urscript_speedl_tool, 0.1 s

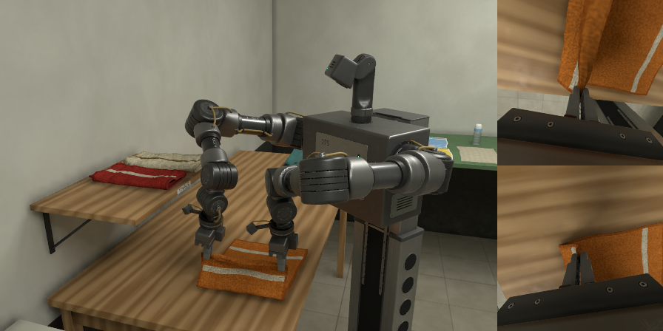R -139 665 1176, -13 97 23, 31 -18 93, 4. L 86 664 1103, 3 98 19, 30 -19 93, 4. Base. Camera 765, -1 31 95, 100 2 0

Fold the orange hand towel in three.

speedl(in_tool([-0.013, 0.075, 0.060, -0.15, 0.01, 0.05]), a=5) # right
rq_move(252) # right
speedl(in_tool([-0.003, 0.072, 0.068, -0.08, -0.01, -0.01]), a=5) # left
rq_move(255) # left
set_base([0.000, 0.000, 0.00])
